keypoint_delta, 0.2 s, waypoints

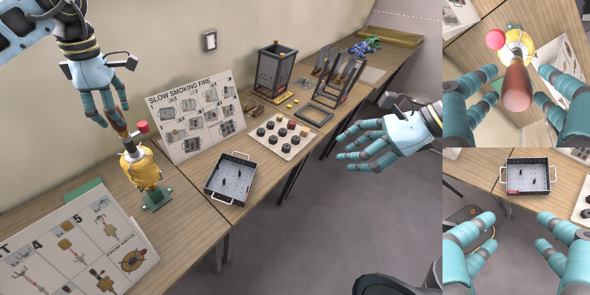R 290 320 285, -54 81 23, 39 0 92, 45, tips 19 -31 131, 19 31 131, -19 31 131, -19 -31 131. L -255 270 364, 1 100 0, 17 0 -98, 43, tips 19 32 131, 19 -28 131, -19 -29 131, -19 29 131. Base. Head -13 47. Camera 689, 0 73 68, 100 0 0

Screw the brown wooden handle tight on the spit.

R499500500501500501501500501t500500501i500500500m500500500r500500500 L499500500499501505501501496t499499500i500499500m500499500r500501500 B500500500
